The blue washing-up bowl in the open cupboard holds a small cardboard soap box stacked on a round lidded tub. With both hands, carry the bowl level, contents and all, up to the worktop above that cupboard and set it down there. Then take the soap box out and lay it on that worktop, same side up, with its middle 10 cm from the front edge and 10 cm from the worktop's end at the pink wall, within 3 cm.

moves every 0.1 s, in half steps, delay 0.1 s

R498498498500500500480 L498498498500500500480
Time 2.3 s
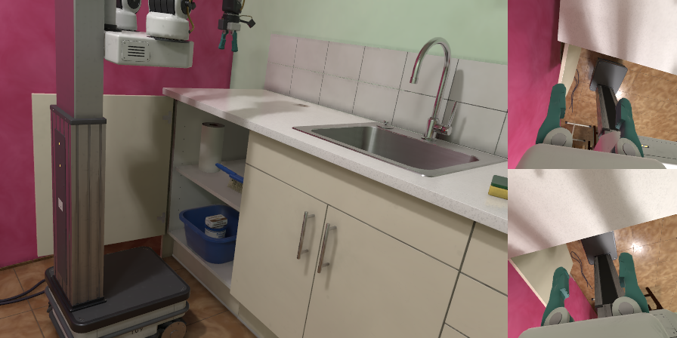C518 R479524675500600500562500422072e450429615 L420513728500600500562500422072e388423667

R498506489500498500500 L502508492500498500500
R498520481500494500500 L504522482500494498500
R498542465500490500500 L509546469502490498500
R499560452500486500500 L514570458502488498500
R497576442500484500500 L516590450502486498500
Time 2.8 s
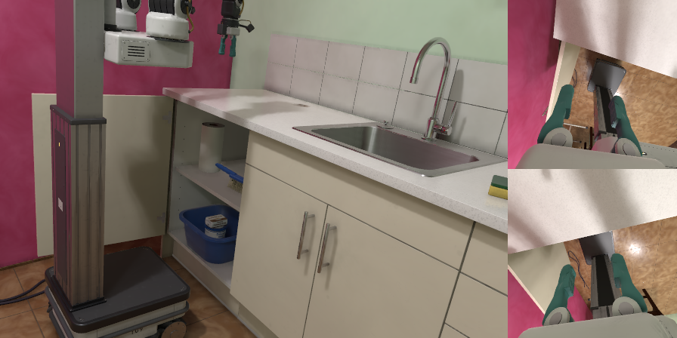C518 R479530670500600500566500425052e450429615 L421520724500600501566500425052e388423667

R495584441502482498500 L516600450503486497500
R493586443503482497500 L513604454503488497500
R492586447505484495500 L510608457503492495500
R492588453505484495500 L507610461505496495500
R489590457508484494500 L504612464508500494500
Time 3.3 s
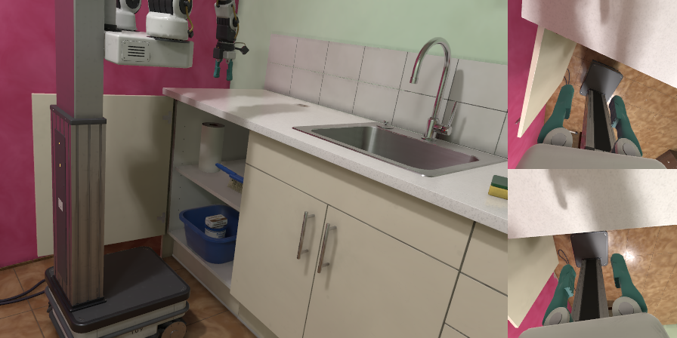C518 R478551657502600502576500435052e455432619 L425545714502600502573500431052e397427677

R488590462510484492500 L501612469510504492500
R484590470512486491500 L496612474511508488500
R482590479514486491500 L490610479514512485500
R480588487517488489500 L485604484517516481500
R481572496517490489500 L484584490516518483500
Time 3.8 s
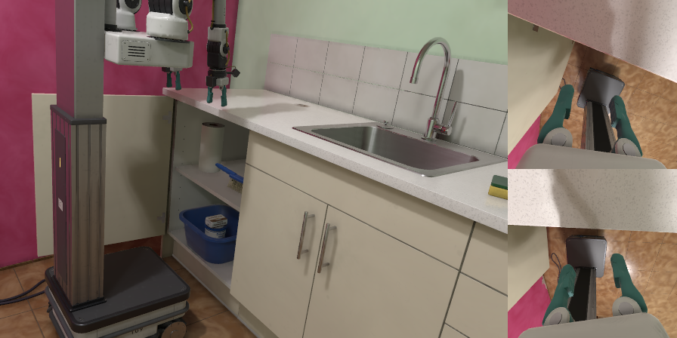C518 R475574650507599511584500445052e462444631 L424573707511599510569500427052e412442695

R484552500514492491500 L485558494511514486500
R489526502 L490530498509510490500
R494510499
hold
hold
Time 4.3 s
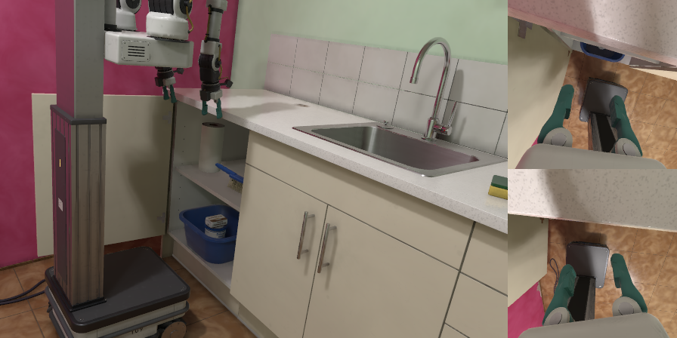C518 R472584650512597519586500449052e464455640 L422584707521596516562500421052e416456706

hold
hold
hold
hold
R498498498 L498498498
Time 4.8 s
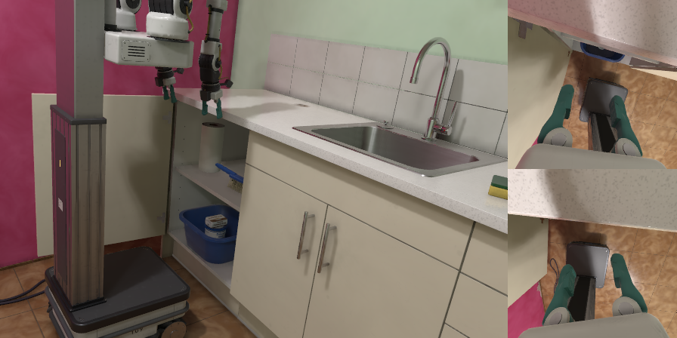C518 R472584650511597519586500449052e464455640 L422584707521596516562500421052e416456706

hold
hold
hold
R498500498 L498500498
R498506498e502508500 L498506498e500508500
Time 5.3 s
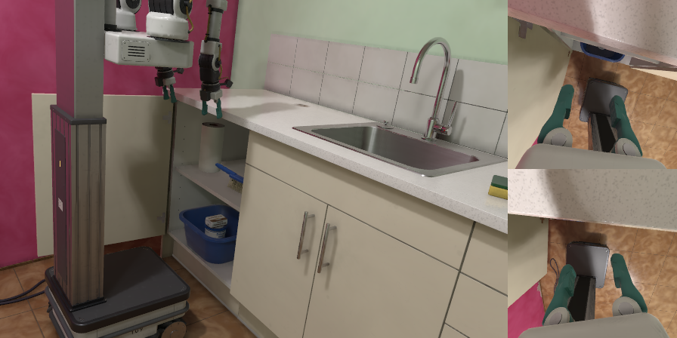C518 R472584650511597519586500449052e464455640 L422584707521596516562500421052e416456706

R500514498e502516498 L500514498e500516498
R500524498e502526498 L500522498e500524498
R500532498e500534500 L500530498e500532498
R498538498e500540500 L498538498e500540500
R498546498e502548502 L498546498e502548502
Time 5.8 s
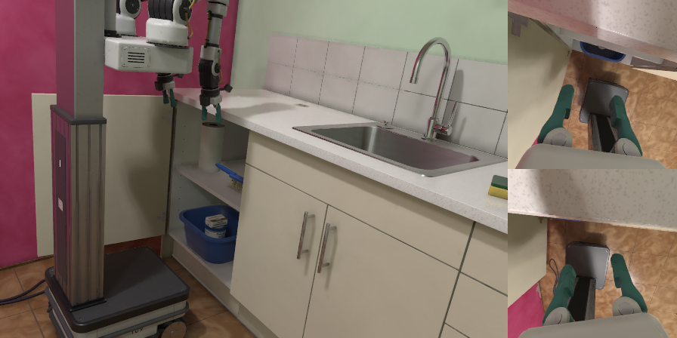C518 R472589650511597519586500449052e464459640 L422590707521596516562500421052e417461706

R498552498e503554505 L498554500e503556505
R500552498e503554505 L500552498e503554503
R500548498e502550502 L500548498e502550500
R498544498e500546500 L498542498e500544500
R498544498e500546500 L498542498e500544500
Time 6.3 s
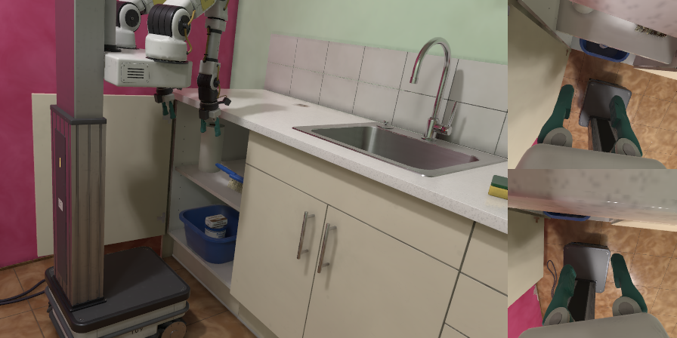C518 R472602650511597519586500449052e465472641 L422602707521596516562500421052e417473707

R498544498e500546500 L498544498e500546500
R500546498e502548500 L500546498e500548500
R500544498e500546498 L500544498e500544500
R498544498e500546500 L500544498e500544500
R498542498e500544500 L498542498e500544498
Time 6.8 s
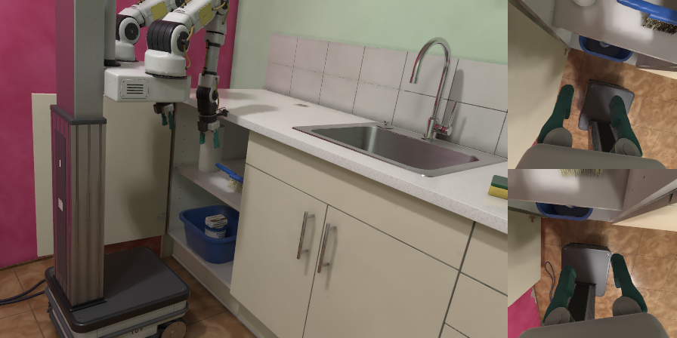C518 R472613650511597519586500449052e465483641 L422613707521596516562500421052e417485707

R498542498e500544500 L498542500e500544500
R500540500e500542498 L498540500e500542500
R500542498e500544500 L500542498e500542500
R500542498e500544498 L500542498e500544498
R498544498e502546500 L500544498e500546500
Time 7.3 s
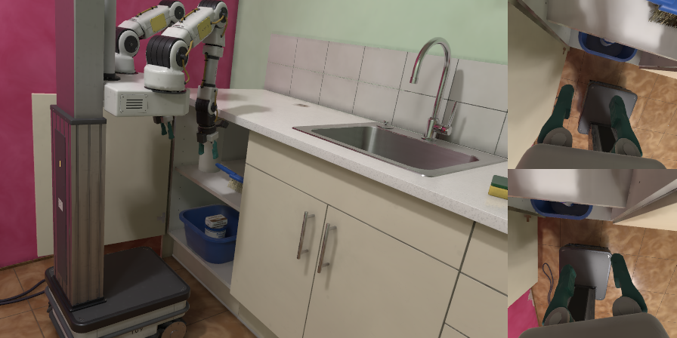C518 R472624650511597519586500449052e464494641 L422624707521596516562500421052e417496707

R498544500e502546500 L498544498e500546500
R498544500e500546500 L498542498e500544500
R500546498e500548500 L498544498e500546500
R500544498e500546500 L500544500e500544500
R500544498e500546500 L500544500e500546500
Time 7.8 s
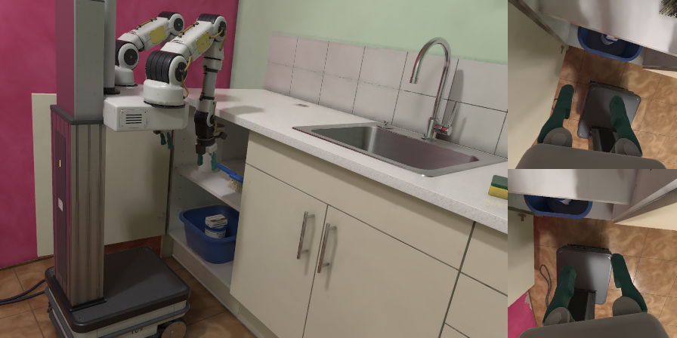C518 R472635650511597519586500449052e465505641 L422636707521596516562500421052e417507707

R498542498e500544498 L500542498e500542498
R498546498e502548500 L498546498e500546500
R498546498e502548500 L498546498e500548500
R500544500e500546500 L500544500e500546500
R500544500e500546500 L500544498e500544500
